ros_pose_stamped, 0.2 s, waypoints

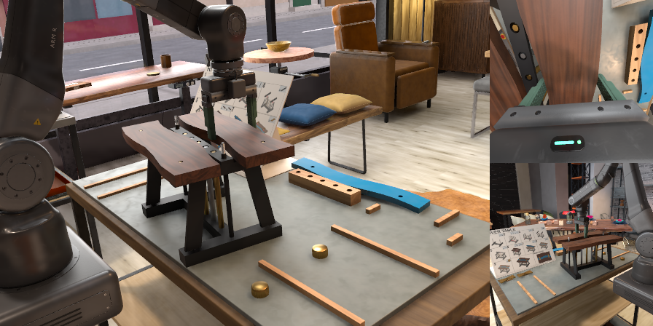R 527 18 224, 0 1 -100, 99 -11 0, 92. Base. Camera -71 -845 532, 55 76 -35, 79 -61 -8
pose: {position: {x: 0.5274, y: 0.0180, z: 0.2239}, orientation: {x: -0.744, y: -0.668, z: -0.001, w: 0.004}}
gripper: {position: 0.0915}
base: {forward: 0.0000, left: 0.0000, turn_left: 0.000}

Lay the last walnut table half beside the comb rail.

pose: {position: {x: 0.5271, y: 0.0180, z: 0.2242}, orientation: {x: -0.744, y: -0.668, z: -0.001, w: 0.004}}
gripper: {position: 0.1065}
base: {forward: 0.0000, left: 0.0002, turn_left: 0.000}
